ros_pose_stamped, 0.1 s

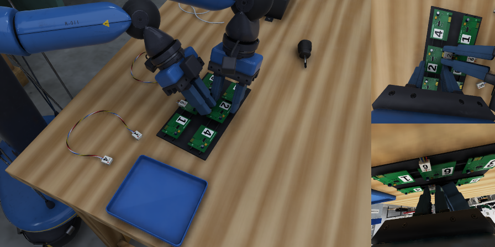R 630 134 40, 67 1 -74, -1 100 0, 14. L 659 172 34, 1 -26 -97, -100 1 -1, 39. Camera 808 -234 506, -32 52 -79, 85 52 -1
right_pose: {position: {x: 0.6305, y: 0.1344, z: 0.0403}, orientation: {x: -0.005, y: 0.934, z: 0.002, w: 0.359}}
right_gripper: {position: 0.0139}
left_pose: {position: {x: 0.6593, y: 0.1724, z: 0.0336}, orientation: {x: 0.698, y: -0.704, z: 0.093, w: 0.089}}
left_gripper: {position: 0.0389}

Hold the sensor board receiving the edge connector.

right_pose: {position: {x: 0.6362, y: 0.1343, z: 0.0414}, orientation: {x: -0.005, y: 0.930, z: 0.002, w: 0.366}}
right_gripper: {position: 0.0000}
left_pose: {position: {x: 0.6545, y: 0.1711, z: 0.0329}, orientation: {x: 0.691, y: -0.711, z: 0.085, w: 0.099}}
left_gripper: {position: 0.0000}
